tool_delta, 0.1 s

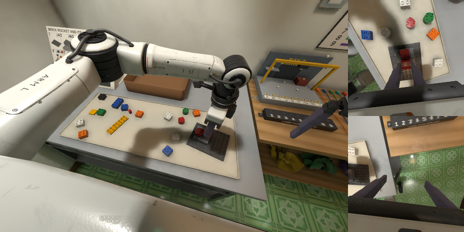R 430 328 155, 0 100 0, 85 0 -52, 128. L 139 420 258, 0 100 0, 46 0 89, 30. Base. Head 14 52. Camera 495, 0 78 62, 100 0 0

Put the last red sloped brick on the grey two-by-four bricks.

R500500500 L500501505500500500470 B500500500
